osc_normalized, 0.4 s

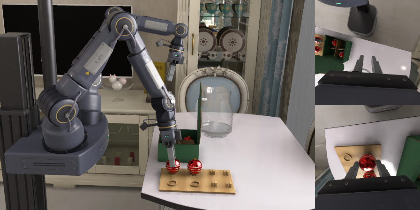R 447 -113 804, 18 -18 -97, 3 98 -18, 54. L 421 347 1012, -21 -22 -95, -17 97 -18, 24. Base. Camera 451 -1414 1413, -5 96 -29, 100 5 1

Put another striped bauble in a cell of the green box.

[-0.018, 0.016, 0.106, 0.014, -0.008, 0.014, 0.09, 0.000, 0.000, 0.000, 0.000, 0.000, 0.000, 0.57, 0.000, 0.000, 0.000]
